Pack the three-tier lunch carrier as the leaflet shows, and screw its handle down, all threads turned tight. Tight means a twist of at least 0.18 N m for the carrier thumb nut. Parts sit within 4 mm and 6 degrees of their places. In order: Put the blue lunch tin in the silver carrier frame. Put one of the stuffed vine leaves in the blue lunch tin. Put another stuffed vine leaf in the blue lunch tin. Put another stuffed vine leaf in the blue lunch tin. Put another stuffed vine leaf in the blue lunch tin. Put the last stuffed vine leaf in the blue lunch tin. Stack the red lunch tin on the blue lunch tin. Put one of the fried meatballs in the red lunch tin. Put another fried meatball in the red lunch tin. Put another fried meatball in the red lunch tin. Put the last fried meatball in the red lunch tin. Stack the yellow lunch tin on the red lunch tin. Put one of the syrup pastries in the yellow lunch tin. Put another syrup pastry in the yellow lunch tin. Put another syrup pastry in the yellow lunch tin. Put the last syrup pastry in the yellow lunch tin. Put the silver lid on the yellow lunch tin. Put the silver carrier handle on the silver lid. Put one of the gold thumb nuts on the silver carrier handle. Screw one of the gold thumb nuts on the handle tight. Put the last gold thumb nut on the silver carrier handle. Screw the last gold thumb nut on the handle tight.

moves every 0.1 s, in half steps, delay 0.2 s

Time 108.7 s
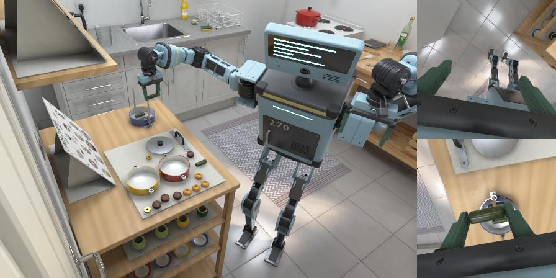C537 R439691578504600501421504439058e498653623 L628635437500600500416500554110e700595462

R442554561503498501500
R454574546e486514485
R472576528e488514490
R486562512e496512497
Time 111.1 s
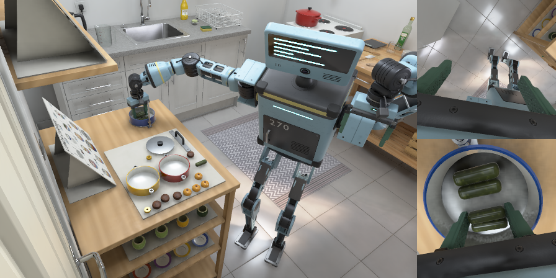C537 R418737601504600502422505438058e489660613 L628635437500600500416500554110e700595462

R500500500500500500506
hold
hold
hold
R500496500
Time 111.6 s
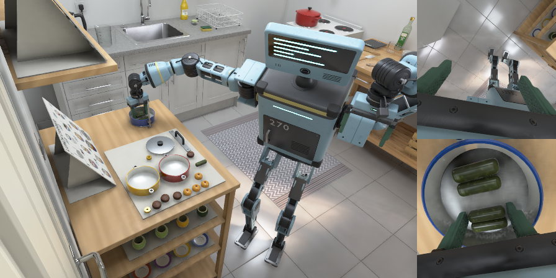C537 R418737602504600502422505438064e489660613 L628635437500600500416500554110e700595462

R500480500
R499460498
R505438493
R515424486500500500504
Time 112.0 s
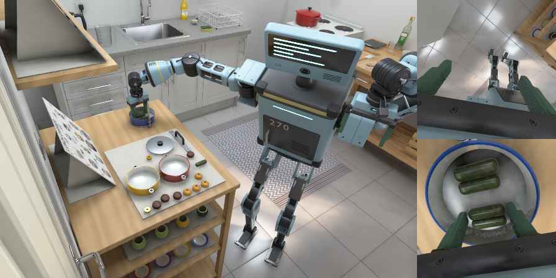C537 R418734601504600502422505438064e489660613 L628635437500600500416500554110e700595462

R534430465500502500500e528486533
R554446443
R564464431500502500500
R569476429
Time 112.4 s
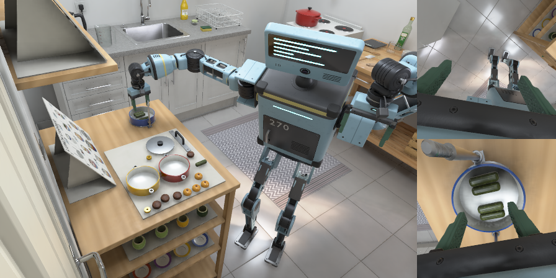C537 R423719596504600502421504438068e493656618 L628635437500600500416500554110e700595462

R570484426497502499500
R571488423497502499500e514498513
R571494423e509502509
R571496423500502500500e500502500
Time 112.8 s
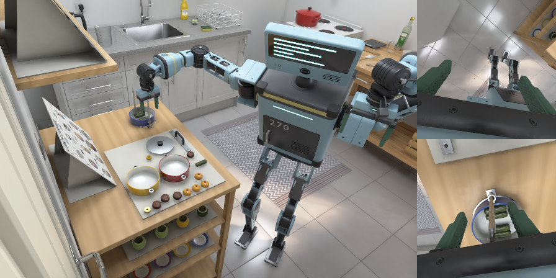C537 R438714580503600501421503439068e499653624 L628635437500600500416500554110e700595462

R572498422e496502497
R572500422497502499500e491504491
R571502423497502499500
R571502423497502499500
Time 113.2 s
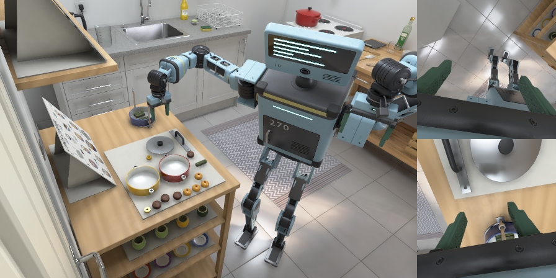C537 R454713563502600502420503440068e499653625 L628634437500600500416500554110e700595462

R571504423
R572506425500502500500
R570508426
R569510424498502501500
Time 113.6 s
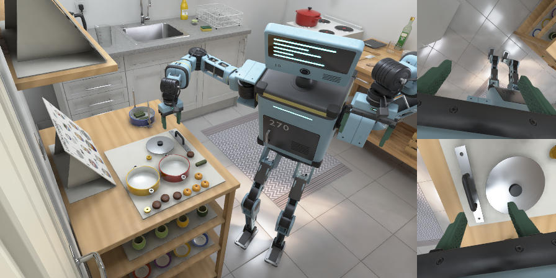C537 R470713546502600500419502442068e495655621 L628634437500600500416500554110e700595462

R569510424
R570512426497502499500
R570516426
R568520427500502500500
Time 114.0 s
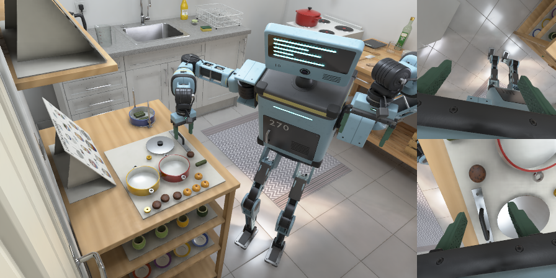C537 R486715530502600500418501443068e487659609 L628635437500600500416500554110e700595462

R566524428e466532407
R562528432498502501500
R546530449498502501500
R528530472
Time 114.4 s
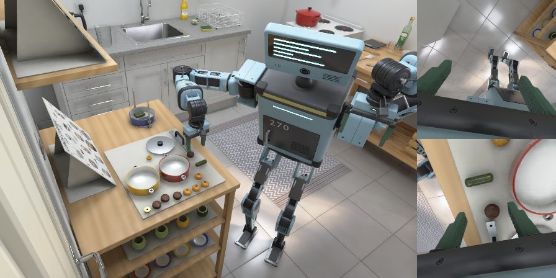C537 R501720514502600500417501444068e478667591 L628634437500600500416500554110e700595462

R512518489
hold
R500500500
hold
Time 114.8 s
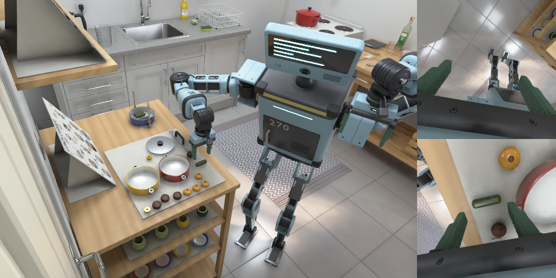C537 R507725509501600500417501445068e476671581 L628635437500600500416500554110e700595462

R500502500
R500514500
R500530500
R500544500
R500552500
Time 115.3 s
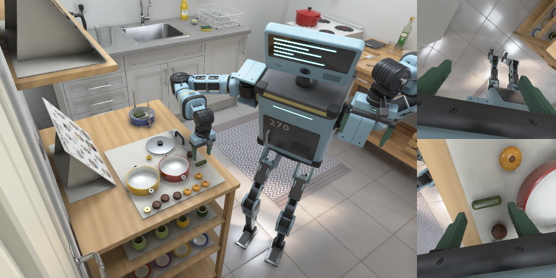C537 R507727509501600499417501444068e476672581 L628635437500600500416500554110e700595462

R500544500
R500528500
R500514500
hold
